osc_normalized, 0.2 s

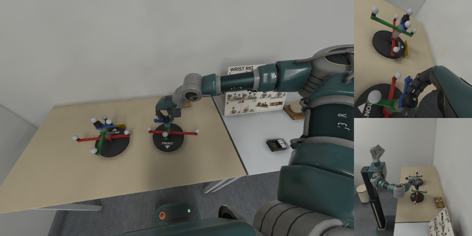R 480 -11 184, 0 0 -100, 48 88 0, 25, tips 15 25 125, 24 65 126, 6 65 126, -9 41 57, -22 41 51. Base. Head -8 52. Camera 128 -14 633, 61 -8 -79, -14 -99 0

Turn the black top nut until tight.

[0.000, 0.000, 0.000, 0.001, 0.000, -0.166, 0.42, -0.002, -0.019, 0.001, -0.001, 0.011, 0.000, 0.001, 0.011, 0.001, 0.000, 0.000, 0.000, -0.002, 0.000, 0.007, 0.000, 0.000, 0.000, 0.000, 0.000]
